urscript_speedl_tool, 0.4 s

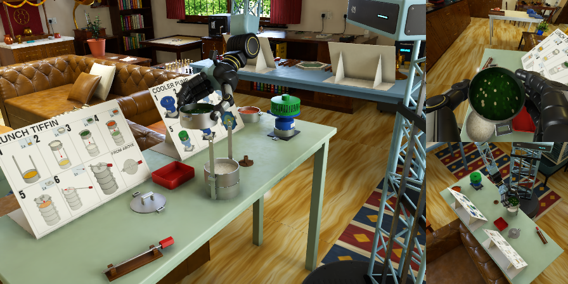R -56 343 999, -53 52 -67, -79 -2 61, 104, tips 0 -64 176, 30 45 178, 0 63 178, -30 62 178. Base. Camera 627, -2 41 91, 100 4 0

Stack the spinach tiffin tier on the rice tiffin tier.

speedl(in_tool([-0.026, -0.049, -0.039, -0.01, 0.01, 0.00]), a=5)
rq_move(106)
set_thumb([0.000, 0.000, 0.000])
set_index([0.000, 0.000, 0.000])
set_middle([0.000, 0.000, 0.000])
set_ring([0.000, 0.000, 0.000])
set_base([0.000, 0.000, 0.000])
